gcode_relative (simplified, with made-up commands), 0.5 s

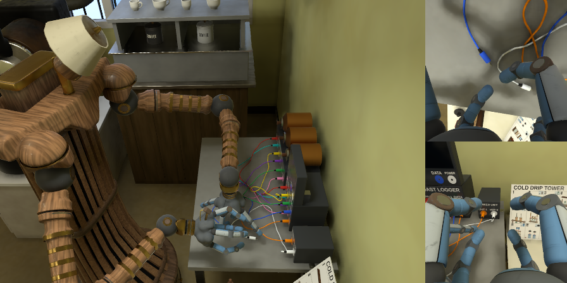R 718 -92 208, 93 31 -18, 10 -71 -70, 76, tips 0 -48 179, 48 0 179, 0 48 179, -48 0 179. L 634 43 71, 0 1 -100, 25 97 1, 23, tips 0 21 162, 146 0 157, 0 -21 163, -145 0 159. Base. Camera 915 -870 1328, -27 72 -64, 95 31 -5

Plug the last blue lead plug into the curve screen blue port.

T2 G91 G1 X-19.9 Y1.9 Z-41.4 A-0.9 B-0.1 C-10.7 S23.1
